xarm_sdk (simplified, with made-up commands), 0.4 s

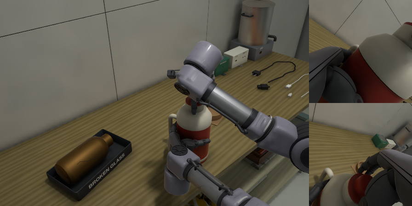R 670 -169 1009, 0 1 -100, 54 -84 -1, 74, tips 15 3 124, 25 92 126, 5 92 125, -11 40 64, -27 38 58. L 664 -168 885, -11 -98 -17, -99 12 -1, 96, tips 15 11 123, 27 -111 119, 5 -110 124, -17 -111 120, -40 -103 102. Base. Camera 297 439 1484, 55 -62 -56, -76 -64 -4
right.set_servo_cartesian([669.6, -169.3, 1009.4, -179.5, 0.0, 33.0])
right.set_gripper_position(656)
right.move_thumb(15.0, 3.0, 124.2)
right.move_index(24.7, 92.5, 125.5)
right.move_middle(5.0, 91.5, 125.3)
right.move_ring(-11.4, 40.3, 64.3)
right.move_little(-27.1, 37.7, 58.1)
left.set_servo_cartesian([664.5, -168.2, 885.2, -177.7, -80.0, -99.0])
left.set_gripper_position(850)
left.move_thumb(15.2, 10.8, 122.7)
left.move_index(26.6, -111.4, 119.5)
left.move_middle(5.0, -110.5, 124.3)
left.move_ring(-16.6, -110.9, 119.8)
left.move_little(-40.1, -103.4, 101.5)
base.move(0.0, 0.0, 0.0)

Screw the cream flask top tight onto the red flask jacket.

right.set_servo_cartesian([669.7, -170.7, 1010.6, -179.7, -0.1, 80.5])
right.set_gripper_position(632)
right.move_thumb(15.4, 3.5, 124.2)
right.move_index(24.7, 89.5, 125.5)
right.move_middle(5.0, 89.9, 125.5)
right.move_ring(-11.4, 40.4, 65.4)
right.move_little(-27.2, 38.0, 59.4)
left.set_servo_cartesian([665.1, -168.2, 885.4, -179.5, -80.0, -97.3])
left.set_gripper_position(813)
left.move_thumb(13.2, -22.0, 123.7)
left.move_index(30.6, -91.3, 124.5)
left.move_middle(6.0, -89.0, 126.4)
left.move_ring(-17.5, -98.6, 123.0)
left.move_little(-44.1, -97.7, 104.0)
base.move(0.1, 0.0, 0.0)
